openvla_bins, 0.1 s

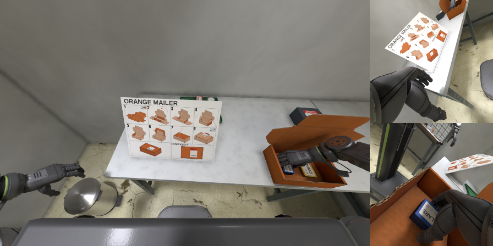R 471 204 579, 0 62 78, -100 -6 5, 64, tips 12 1 105, 18 77 106, 3 78 106, -10 78 102, -23 78 90. L -396 209 424, 0 62 78, -67 58 -46, 66, tips 12 0 105, 18 -79 105, 3 -78 105, -11 -79 102, -23 -80 90. Base. Head 0 52. Camera 1450, 0 -62 -78

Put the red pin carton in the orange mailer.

128 124 122 128 128 128 203 128 128 128 128 128 128 128 128 128 128 128 128 128 128 128 128 128 128 128 128 128 208 128 128 128 128 128 128 128 128 128 128 128 128 128 128 128 128 128 128 128 128
